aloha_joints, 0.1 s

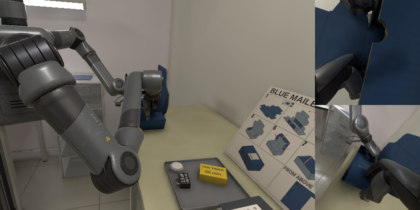R joints 22 32 -34 127 45 -76 1, 480 -13 85, 5 9 -99, 52 85 10, 45, tips 17 16 123, 27 79 124, 6 76 123, -13 40 67. L joints 84 71 -124 108 -36 -34 102, 604 175 38, 62 18 -77, -58 76 -29, 0, tips 10 -36 107, 24 -47 107, 6 -45 64, -14 -43 57. Torso joints 622. Base. Camera 74 -711 407, 52 79 -32, 84 -53 4
[1.467, 1.231, -2.164, 1.883, -0.634, -0.599, 1.783, 0.00, 0.010, -0.036, 0.107, 0.024, -0.047, 0.107, 0.006, -0.045, 0.064, -0.014, -0.043, 0.057, 0.381, 0.551, -0.587, 2.213, 0.778, -1.330, 0.014, 0.46, 0.017, 0.016, 0.123, 0.027, 0.079, 0.124, 0.006, 0.076, 0.123, -0.013, 0.040, 0.067, 0.622, 0.000, 0.000, 0.000]

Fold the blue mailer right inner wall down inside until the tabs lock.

[1.463, 1.219, -2.164, 1.865, -0.631, -0.590, 1.785, 0.00, 0.020, -0.055, 0.097, 0.023, -0.029, 0.090, 0.006, -0.045, 0.064, -0.013, -0.043, 0.057, 0.378, 0.550, -0.611, 2.177, 0.762, -1.326, 0.009, 0.46, 0.017, 0.016, 0.123, 0.027, 0.076, 0.125, 0.006, 0.077, 0.125, -0.013, 0.040, 0.068, 0.621, 0.000, 0.000, 0.000]
